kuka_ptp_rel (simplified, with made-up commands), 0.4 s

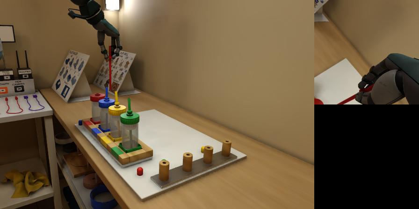R joints -10 19 134 -10 0, 505 95 317, 0 0 -100, 98 18 0, 7, tips 16 34 124, 22 55 125, 4 58 125. Torso joints 829. Base. Camera 137 -797 418, 53 80 -30, 84 -55 2

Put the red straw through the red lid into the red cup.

PTP_REL {A1 -1.28, A2 -1.89, A3 2.23, A4 -0.47, A5 0.07}
GRIP(0.0)
